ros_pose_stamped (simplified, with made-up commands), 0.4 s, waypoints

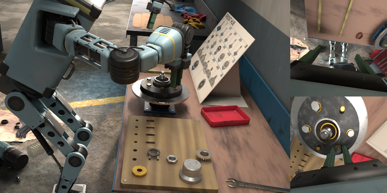R 520 -243 107, 0 0 -100, 68 74 0, 24. L 419 226 210, -24 -27 -93, 5 -96 27, 110. Base. Camera 346 -1474 654, 4 89 -45, 100 -1 7
right_pose: {position: {x: 0.5203, y: -0.2434, z: 0.1069}, orientation: {x: 0.364, y: 0.931, z: 0.001, w: 0.001}}
right_gripper: {position: 0.0239}
left_pose: {position: {x: 0.4192, y: 0.2260, z: 0.2095}, orientation: {x: 0.983, y: 0.010, z: -0.122, w: 0.139}}
left_gripper: {position: 0.1100}
base: {forward: 0.0000, left: 0.0000, turn_left: 0.000}

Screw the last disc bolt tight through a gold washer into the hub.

right_pose: {position: {x: 0.5202, y: -0.2433, z: 0.1060}, orientation: {x: -0.062, y: 0.998, z: 0.001, w: 0.001}}
left_pose: {position: {x: 0.4192, y: 0.2259, z: 0.2094}, orientation: {x: 0.983, y: 0.010, z: -0.122, w: 0.139}}
base: {forward: 0.0000, left: -0.0001, turn_left: 0.000}
